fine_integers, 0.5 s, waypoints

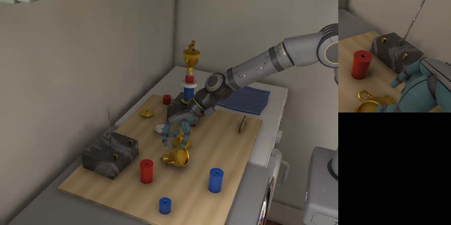R 568 150 89, -6 37 -93, 99 15 0, 21, tips 13 15 104, 13 63 105, 5 36 61. Base. Camera 279 936 702, 31 -80 -52, -92 -38 4
56833,14959,8909,-18476,-21468,-3549,2145,1305,1549,10413,1293,6306,10498,519,3603,6053,0,0,0

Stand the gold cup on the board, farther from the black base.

56565,14803,9001,-18314,-21740,-3289,4025,1257,132,10447,1300,7744,10570,514,3658,6291,35,86,9
